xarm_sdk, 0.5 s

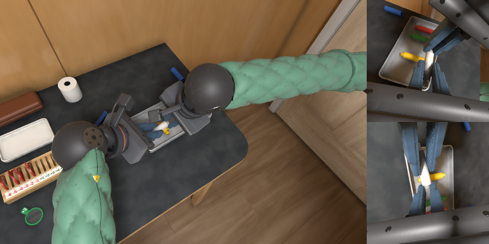R 689 -570 896, 35 -15 -93, 75 -55 37, 10. L 719 -533 897, -45 -62 -64, -81 58 0, 16. Camera 632 -263 1419, 4 -51 -86, -98 -20 8
right.set_servo_cartesian([688.9, -569.6, 895.6, 158.3, -4.6, 55.8])
right.set_gripper_position(76)
left.set_servo_cartesian([719.0, -533.2, 897.1, 179.9, -50.3, -125.6])
left.set_gripper_position(124)

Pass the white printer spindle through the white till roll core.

right.set_servo_cartesian([689.3, -569.9, 895.4, 158.3, -5.1, 55.8])
right.set_gripper_position(203)
left.set_servo_cartesian([718.9, -534.0, 897.1, 179.9, -50.4, -125.6])
left.set_gripper_position(0)
